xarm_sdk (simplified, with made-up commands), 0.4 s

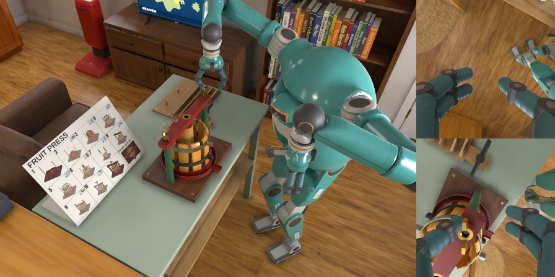R 356 -218 287, 0 1 -100, -96 28 0, 52, tips 0 -36 146, 12 33 146, -12 33 146. L 357 359 367, 1 0 -100, -47 -88 0, 32, tips 0 25 146, 12 -24 146, -12 -24 147. Base. Camera 781 816 1129, -26 -65 -71, -93 37 0
right.set_servo_cartesian([356.0, -218.0, 287.0, 179.8, 0.4, -106.5])
right.set_gripper_position(348)
right.move_thumb(0.0, -36.0, 145.8)
right.move_index(11.5, 32.9, 146.3)
right.move_middle(-11.5, 32.5, 146.4)
left.set_servo_cartesian([356.5, 358.9, 366.7, -179.8, -0.6, -28.3])
left.set_gripper_position(213)
left.move_thumb(0.0, 24.6, 145.6)
left.move_index(11.5, -23.9, 146.5)
left.move_middle(-11.5, -24.2, 146.6)
base.move(0.0, 0.0, 0.0)

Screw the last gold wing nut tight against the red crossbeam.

right.set_servo_cartesian([335.8, -195.3, 286.9, 179.9, 0.4, -96.4])
right.set_gripper_position(331)
right.move_thumb(0.0, -33.1, 144.9)
right.move_index(11.5, 32.6, 146.2)
right.move_middle(-11.5, 32.7, 146.3)
left.set_servo_cartesian([356.0, 358.9, 367.3, -179.7, -0.7, -28.4])
left.set_gripper_position(216)
left.move_thumb(0.0, 24.9, 145.6)
left.move_index(11.5, -24.3, 146.6)
left.move_middle(-11.5, -24.3, 146.6)
